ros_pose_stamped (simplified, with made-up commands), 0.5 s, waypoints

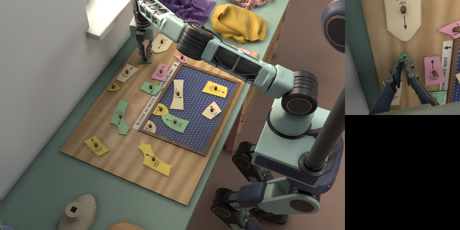R 659 -159 39, 0 0 -100, -99 -17 0, 11. Base. Camera 62 887 1220, 25 -55 -80, -91 -42 0
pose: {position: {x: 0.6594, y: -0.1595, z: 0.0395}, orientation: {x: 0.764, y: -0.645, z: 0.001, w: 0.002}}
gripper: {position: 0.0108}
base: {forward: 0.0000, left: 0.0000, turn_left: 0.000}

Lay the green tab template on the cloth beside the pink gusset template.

pose: {position: {x: 0.6485, y: -0.1609, z: 0.0628}, orientation: {x: 0.816, y: -0.578, z: 0.002, w: 0.002}}
gripper: {position: 0.0000}
